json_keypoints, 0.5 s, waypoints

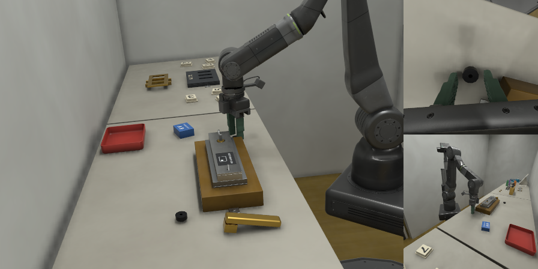R 434 179 877, 0 0 -100, -88 47 0, 41. Base. Camera -263 1185 1394, 59 -71 -39, -79 -61 -9
{"arm": {"points": [434.5, 179.0, 997.1, 461.2, 164.6, 877.1, 407.3, 193.1, 877.2]}, "base": [0.0, 0.0, 0.000]}

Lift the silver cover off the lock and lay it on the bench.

{"arm": {"points": [430.5, 204.3, 1066.0, 430.9, 183.3, 938.6, 391.0, 266.7, 960.2]}}
